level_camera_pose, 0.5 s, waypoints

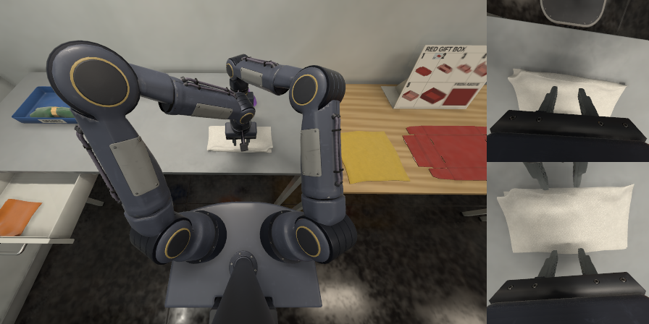R -14 570 509, 0 99 -14, -100 0 -4, 40. L -9 570 380, 0 99 14, -100 0 -3, 40. Base. Head 0 63. Camera 1487, 0 89 45, 100 0 0
R496643377500599486400500496040 L498642345500599514400500497040 B500500500 E500500

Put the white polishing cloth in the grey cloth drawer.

R495655375500599486400500501040 L495655346500599513400500501040
